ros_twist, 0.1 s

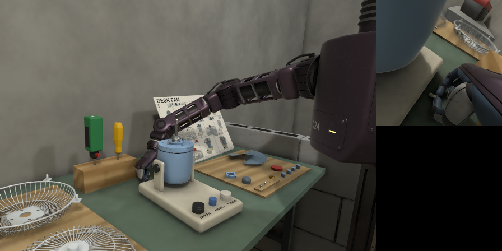R 503 -299 1, -15 15 -98, 70 72 0, 0, tips 14 30 90, 16 47 92, 5 37 56, -8 35 50, -18 34 46. Base. Camera 397 488 363, -1 -98 -20, -100 1 4

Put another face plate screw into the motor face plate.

twist: {linear: {x: -0.002, y: 0.005, z: 0.021}, angular: {x: 0.00, y: 0.00, z: 0.00}}
gripper: {position: 0.000}
thumb: {thumb_x: 0.000, thumb_y: 0.000, thumb_z: 0.000}
index: {index_x: 0.000, index_y: 0.000, index_z: 0.000}
middle: {middle_x: 0.000, middle_y: 0.000, middle_z: 0.000}
ring: {ring_x: 0.000, ring_y: 0.000, ring_z: 0.000}
little: {little_x: 0.000, little_y: 0.000, little_z: 0.000}
cmd_vel: {linear: {x: 0.000, y: 0.000}, angular: {z: 0.00}}
